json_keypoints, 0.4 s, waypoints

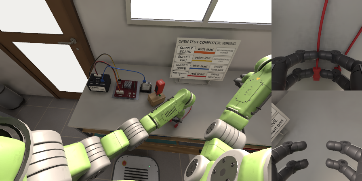R 526 -575 1098, 30 -44 -85, -82 -57 0, 32, tips 19 -24 131, 18 24 131, -18 24 130, -18 -24 130. L 416 -214 867, 0 0 -100, -40 -92 0, 0, tips 19 8 131, 18 -5 131, -18 -13 130, -18 13 130. Base. Camera 106 3 1589, 58 5 -81, 9 -100 0
{"right": {"points": [489.4, -523.0, 1199.3, 547.2, -560.4, 1097.6, 504.3, -590.4, 1097.7], "thumb": [18.7, -24.1, 130.9], "index": [18.4, 24.2, 130.6], "middle": [-18.4, 23.8, 130.2], "ring": [-18.4, -23.6, 130.2]}, "left": {"points": [415.9, -213.0, 986.7, 411.8, -222.7, 866.8, 419.8, -204.3, 866.7], "thumb": [19.3, 8.2, 130.6], "index": [18.4, -5.1, 131.1], "middle": [-18.4, -12.7, 130.0], "ring": [-18.4, 13.3, 129.6]}, "base": [0.0, 0.0, 0.000]}

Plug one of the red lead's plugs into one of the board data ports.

{"right": {"points": [489.1, -522.7, 1199.5, 547.0, -560.1, 1097.8, 504.0, -590.2, 1097.9], "thumb": [18.7, -24.5, 131.8], "index": [18.4, 24.3, 130.6], "middle": [-18.4, 24.2, 130.1]}, "left": {"points": [413.4, -212.3, 1050.1, 413.2, -222.9, 930.1, 421.0, -204.5, 930.2], "thumb": [19.0, -11.1, 114.8], "index": [18.4, 23.1, 105.3], "middle": [-18.4, 15.3, 108.9], "ring": [-18.4, -14.6, 108.8]}, "base": [0.0, -0.1, 0.000]}
